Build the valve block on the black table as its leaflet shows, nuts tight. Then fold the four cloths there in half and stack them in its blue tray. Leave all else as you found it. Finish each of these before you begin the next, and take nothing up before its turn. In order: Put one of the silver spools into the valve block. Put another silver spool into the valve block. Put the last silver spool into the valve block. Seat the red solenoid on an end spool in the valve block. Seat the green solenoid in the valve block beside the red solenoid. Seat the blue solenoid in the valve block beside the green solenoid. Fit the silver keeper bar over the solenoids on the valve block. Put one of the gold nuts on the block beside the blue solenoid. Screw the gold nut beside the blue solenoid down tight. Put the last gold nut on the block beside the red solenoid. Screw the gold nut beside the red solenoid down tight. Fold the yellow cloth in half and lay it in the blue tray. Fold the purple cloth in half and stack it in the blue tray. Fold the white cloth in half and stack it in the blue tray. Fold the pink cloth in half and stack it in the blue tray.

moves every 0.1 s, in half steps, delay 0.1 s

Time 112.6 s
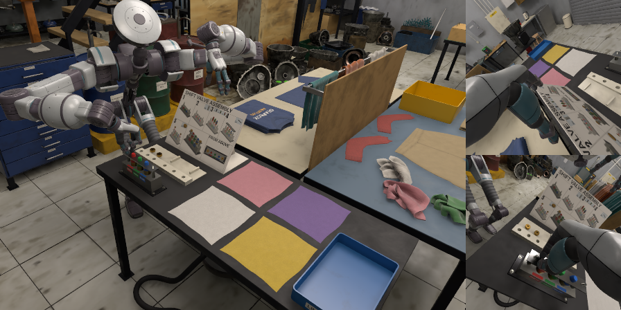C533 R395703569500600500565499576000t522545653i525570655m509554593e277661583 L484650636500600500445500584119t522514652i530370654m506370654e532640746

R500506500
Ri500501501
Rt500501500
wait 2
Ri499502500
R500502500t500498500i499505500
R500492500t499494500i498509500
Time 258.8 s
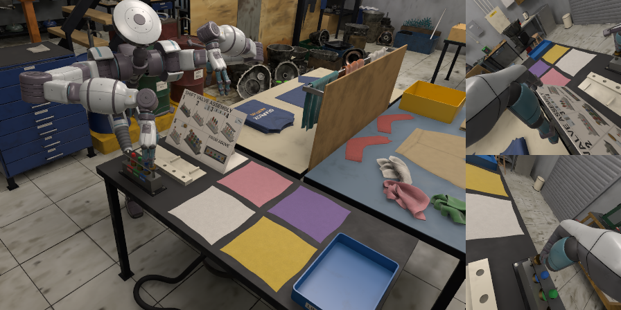C533 R424700545500600500502500400000t522561649i524574655m509554587e308638576 L484650636500600500445500584119t522514652i530370654m506370654e532640746

R501498502t500495502i502491497m500500506
Rt501508496i504479492m500501502
R500500500t499495502i500499499m500501502
Rt500501500i501490497m500500501
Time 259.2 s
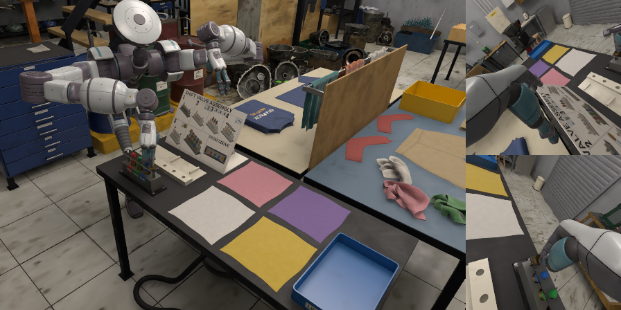C533 R424700545499600501502501400000t522557650i524573655m509554591e308638576 L483650636500600500445500584119t522514652i530370654m506370654e532640746

R501498502t501513495i503478492m500500498
Rt503525487i506467485
Rm500500496
Rm500500496
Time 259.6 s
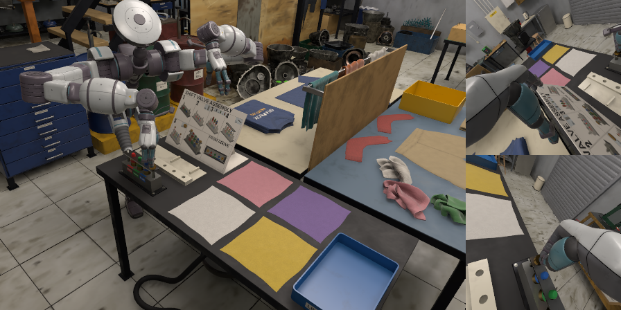C533 R424700544499600501502501400000t522559650i524572655m509554589e308638576 L484650636500600500445500584119t522514652i530370654m506370654e532640746

R501500502t504521489m500500496
Rm500500496
Rm500500496
Rm500500496
